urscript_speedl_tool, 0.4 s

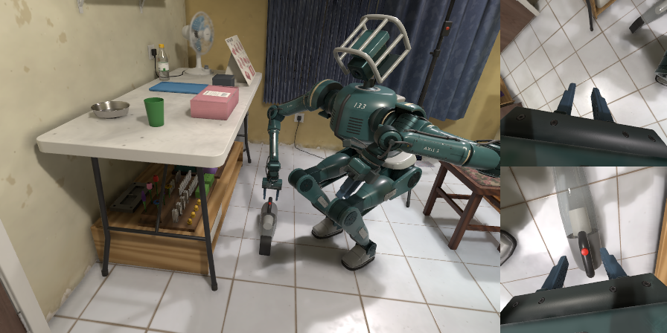R 155 955 1430, -2 100 1, -99 -2 12, 60. L 305 485 758, -42 91 0, 73 34 59, 30. Base. Camera 1153, 2 47 88, 100 -4 0

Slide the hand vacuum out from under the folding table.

speedl(in_tool([0.000, 0.001, -0.213, 0.00, 0.00, 0.00]), a=5) # right
rq_move(116) # right
speedl(in_tool([0.000, 0.000, 0.000, 0.00, 0.00, 0.00]), a=5) # left
rq_move(185) # left
set_base([0.000, 0.000, 0.000])
